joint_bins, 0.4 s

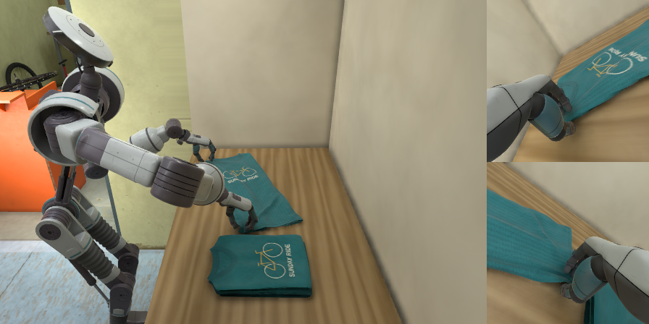R joints 110 46 -127 122 -154 66 -70, 616 -164 31, 3 -1 -100, 99 -13 3, 29, tips 21 33 153, 30 82 155, 6 83 155. L joints 1 19 21 131 19 -68 9, 499 425 34, 18 4 -98, -96 -21 -18, 27, tips 21 -34 153, 30 -82 155, 6 -82 154. Torso joints 499. Base. Camera 472 -1373 994, 11 87 -48, 99 -13 -1

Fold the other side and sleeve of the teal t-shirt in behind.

137 130 126 138 137 132 126 117 128 121 128 128 135 128 128 135 128 129 134 131 138 134 101 133 118 128 136 128 128 121 128 128 120 128 127 128 128 128
